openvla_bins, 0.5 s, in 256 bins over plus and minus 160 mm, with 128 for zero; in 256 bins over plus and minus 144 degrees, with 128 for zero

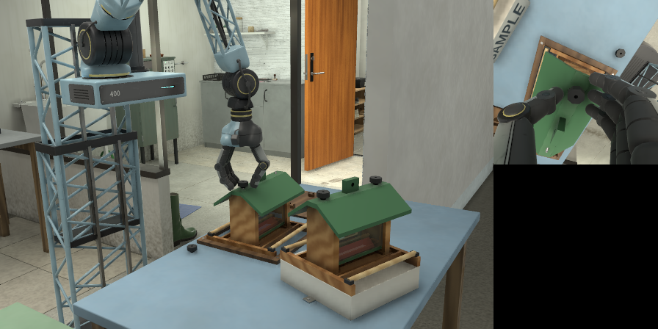R -10 45 1447, 3 97 25, -97 -4 24, 39, tips 0 -32 176, 30 29 178, 0 30 179, -30 29 178. Base. Camera 609, -3 -97 -25

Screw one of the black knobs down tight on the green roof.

128 128 128 128 128 128 17 128 136 128 128 121 128 128 120 128 128 120 128 128 128 128
